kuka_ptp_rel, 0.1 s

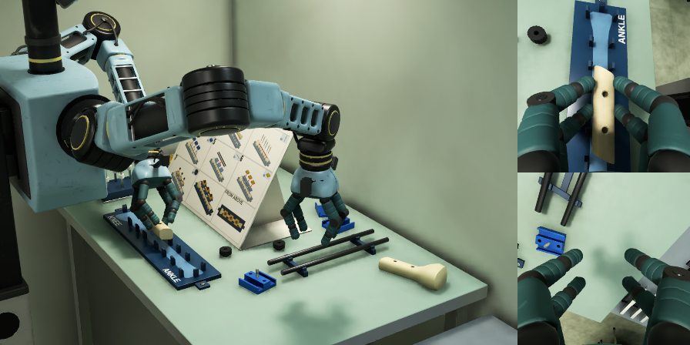R joints -26 119 14 112 -70 68 -93, 422 -361 142, 0 0 -100, 52 -85 0, 44, tips 19 -30 131, 19 30 131, -19 30 131, -19 -30 131. L joints 105 38 -130 137 -101 23 -81, 261 -12 67, -12 -61 -78, -99 -1 15, 18, tips 19 17 131, 19 -17 131, -19 -18 131, -19 18 131. Torso joints 727. Base. Camera -363 -1437 795, 49 79 -37, 85 -53 0

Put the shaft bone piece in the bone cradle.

R: PTP_REL {A1 0.06, A2 -0.02, A3 -0.01, A4 -0.01, A5 0.02, A6 0.05, A7 -0.03}
R: GRIP(43.8)
L: PTP_REL {A1 -1.19, A2 -0.09, A3 0.29, A4 -0.57, A5 -0.89, A6 0.20, A7 0.12}
